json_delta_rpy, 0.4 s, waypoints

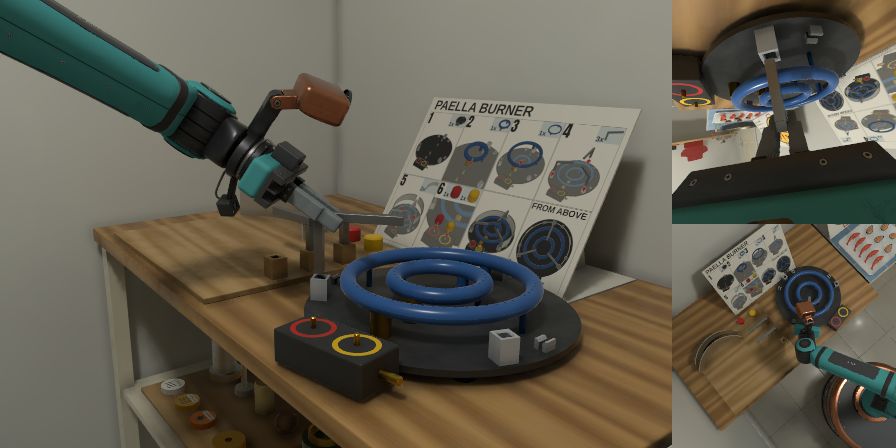R 654 203 131, 67 -48 -56, 58 81 0, 12. Camera 349 -535 327, 37 89 -25, 92 -39 0

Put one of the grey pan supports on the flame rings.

{"arm": {"position": {"x": 0.8, "y": 0.4, "z": -12.1}, "rotation": {"roll": -0.3, "pitch": -0.4, "yaw": -0.5}, "grip": 0.00}}
